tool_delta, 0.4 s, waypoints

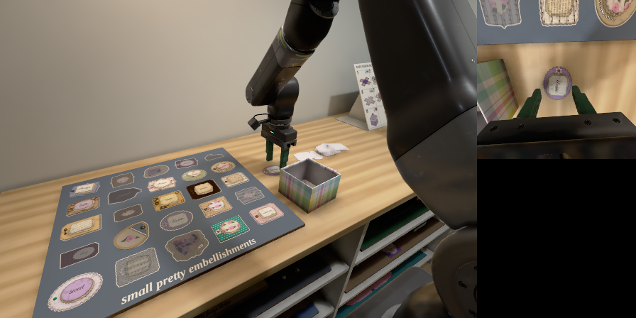R 115 368 635, 0 100 0, -52 -1 85, 56. Base. Camera 403, -1 49 87, 100 1 0

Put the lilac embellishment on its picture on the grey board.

R502501505500500508494 B500500500
